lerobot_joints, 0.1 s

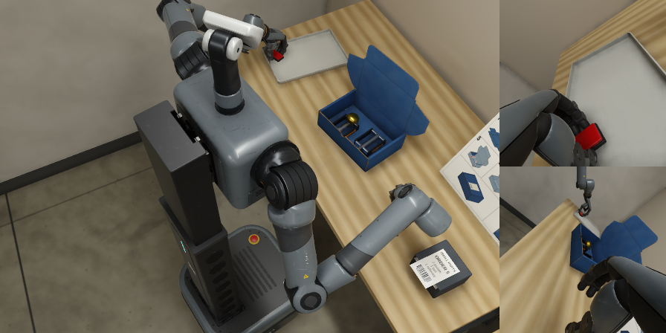R joints -17 29 20 132 73 -91 -60, 391 -322 952, 17 3 -99, 36 93 9, 50, tips 17 14 124, 27 80 125, 6 80 125, -16 80 121. L joints 29 84 -75 87 32 -13 71, 537 505 820, 0 -2 -100, -99 -15 1, 29, tips 16 -23 124, 26 -69 125, 6 -69 124, -13 -40 60. Torso joints 724. Base. Camera -283 -660 2219, 27 47 -84, 83 -55 -5
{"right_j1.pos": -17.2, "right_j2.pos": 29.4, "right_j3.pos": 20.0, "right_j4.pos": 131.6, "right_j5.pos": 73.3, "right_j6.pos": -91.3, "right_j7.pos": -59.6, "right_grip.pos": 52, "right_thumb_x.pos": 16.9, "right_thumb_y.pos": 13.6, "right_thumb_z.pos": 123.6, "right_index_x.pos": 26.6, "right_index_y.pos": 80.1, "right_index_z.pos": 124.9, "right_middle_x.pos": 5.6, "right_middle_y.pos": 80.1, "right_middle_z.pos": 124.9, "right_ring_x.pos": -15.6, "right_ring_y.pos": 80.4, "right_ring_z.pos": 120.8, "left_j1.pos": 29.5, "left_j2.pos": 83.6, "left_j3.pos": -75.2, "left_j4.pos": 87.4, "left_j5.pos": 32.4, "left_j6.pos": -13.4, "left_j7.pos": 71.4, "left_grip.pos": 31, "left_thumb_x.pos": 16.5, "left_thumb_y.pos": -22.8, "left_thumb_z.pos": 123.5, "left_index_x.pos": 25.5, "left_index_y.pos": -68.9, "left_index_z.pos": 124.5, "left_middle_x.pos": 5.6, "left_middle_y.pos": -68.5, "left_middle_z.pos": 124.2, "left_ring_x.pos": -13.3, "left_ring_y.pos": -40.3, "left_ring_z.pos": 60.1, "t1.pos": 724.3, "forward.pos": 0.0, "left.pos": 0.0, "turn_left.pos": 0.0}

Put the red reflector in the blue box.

{"right_j1.pos": -17.1, "right_j2.pos": 29.4, "right_j3.pos": 19.9, "right_j4.pos": 131.6, "right_j5.pos": 73.2, "right_j6.pos": -91.3, "right_j7.pos": -59.5, "right_grip.pos": 53, "right_thumb_x.pos": 17.0, "right_thumb_y.pos": 13.5, "right_thumb_z.pos": 123.6, "right_index_x.pos": 27.0, "right_index_y.pos": 80.3, "right_index_z.pos": 124.9, "right_middle_x.pos": 5.6, "right_middle_y.pos": 80.0, "right_middle_z.pos": 124.9, "right_ring_x.pos": -15.9, "right_ring_y.pos": 80.2, "right_ring_z.pos": 120.8, "left_j1.pos": 29.4, "left_j2.pos": 83.6, "left_j3.pos": -75.2, "left_j4.pos": 87.5, "left_j5.pos": 32.4, "left_j6.pos": -13.4, "left_j7.pos": 71.4, "left_grip.pos": 15, "left_thumb_x.pos": 17.4, "left_thumb_y.pos": -33.9, "left_thumb_z.pos": 121.6, "left_index_x.pos": 25.5, "left_index_y.pos": -63.8, "left_index_z.pos": 123.6, "left_middle_x.pos": 5.6, "left_middle_y.pos": -64.4, "left_middle_z.pos": 123.1, "left_ring_x.pos": -13.3, "left_ring_y.pos": -41.3, "left_ring_z.pos": 57.5, "t1.pos": 724.1, "forward.pos": 0.0, "left.pos": 0.0, "turn_left.pos": 0.0}
